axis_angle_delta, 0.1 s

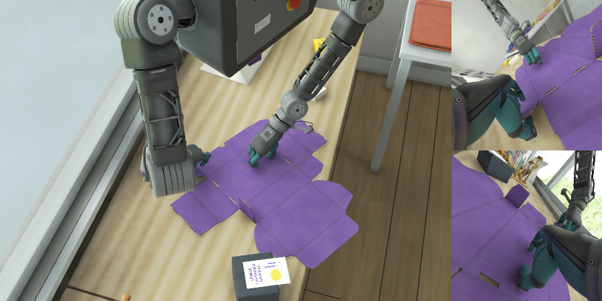R -8 -72 0, 11 8 -99, 13 99 9, 20, tips 17 22 106, 17 72 108, 6 44 74, -10 40 66. L 109 103 23, 7 -18 -98, 13 98 -17, 21, tips 17 -22 106, 17 -72 107, 6 -44 74, -10 -40 66. Base. Camera -701 791 1455, 44 -44 -78, -73 -68 -2

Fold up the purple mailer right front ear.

right position: 0.0 0.0 -0.6; rotation: 0.94 -0.34 -0.04 0.6; gripper: 2.3; thumb: 0.2 -0.2 0.4; index: 0.0 0.0 0.0; middle: 0.0 0.0 0.0; ring: 0.0 0.0 0.0
left position: -0.4 -2.8 2.2; rotation: -1.00 0.08 0.00 1.6; gripper: 2.0; thumb: 0.0 0.0 0.0; index: -0.1 0.0 0.0; middle: 0.0 0.0 0.0; ring: 0.0 0.0 0.0
base: 0.0 0.0 0.0
